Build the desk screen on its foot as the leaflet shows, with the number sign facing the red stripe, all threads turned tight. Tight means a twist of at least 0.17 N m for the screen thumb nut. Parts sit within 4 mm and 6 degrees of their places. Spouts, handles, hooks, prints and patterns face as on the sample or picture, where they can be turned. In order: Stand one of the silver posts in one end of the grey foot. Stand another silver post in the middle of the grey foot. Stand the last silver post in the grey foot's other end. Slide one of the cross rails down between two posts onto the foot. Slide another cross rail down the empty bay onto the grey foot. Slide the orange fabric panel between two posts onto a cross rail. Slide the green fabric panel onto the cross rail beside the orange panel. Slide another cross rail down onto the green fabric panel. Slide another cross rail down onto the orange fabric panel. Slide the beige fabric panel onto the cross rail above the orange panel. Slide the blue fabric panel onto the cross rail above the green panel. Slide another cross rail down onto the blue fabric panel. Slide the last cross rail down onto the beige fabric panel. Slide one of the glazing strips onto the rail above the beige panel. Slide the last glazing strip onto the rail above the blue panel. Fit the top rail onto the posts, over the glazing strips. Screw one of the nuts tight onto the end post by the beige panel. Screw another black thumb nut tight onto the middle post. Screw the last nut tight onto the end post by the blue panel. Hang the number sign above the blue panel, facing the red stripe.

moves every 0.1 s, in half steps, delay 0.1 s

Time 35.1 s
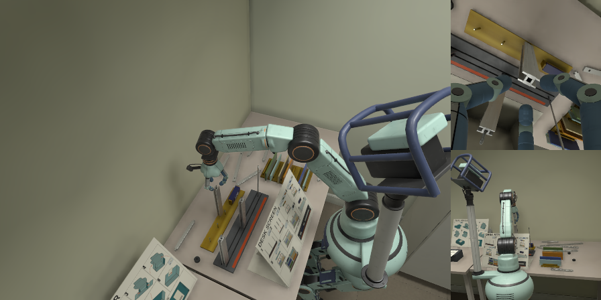C546 R473748442500600500545500589038t500473646i523514647m477514647e556675422

R500502500
hold
R501502498
R500516500
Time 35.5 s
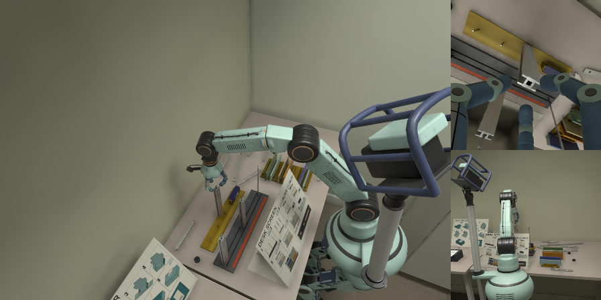C546 R472749442499600500545500589038t500473646i523514647m477514647e556675422

R500530500
R499536502
R500538500
R500540500
